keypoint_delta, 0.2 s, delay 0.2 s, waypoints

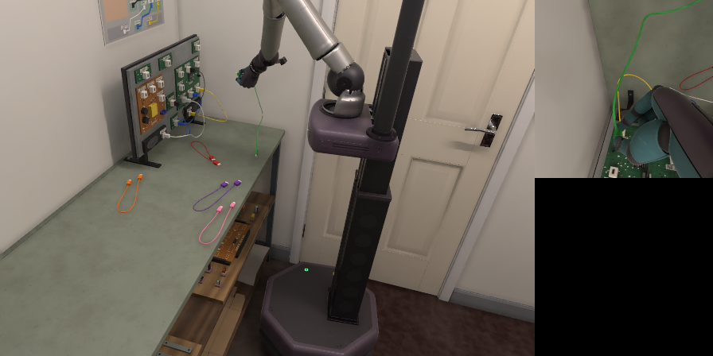R -75 535 1665, -57 9 82, -2 99 -12, 0, tips 13 36 124, 17 58 126, 7 45 62, -10 43 56, -22 42 51. Base. Camera 1667, 4 53 85, 100 -7 0

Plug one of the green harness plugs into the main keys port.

R394501549514489508513489510t504526488i504473487m500500501r500499500l501499501 B500500500
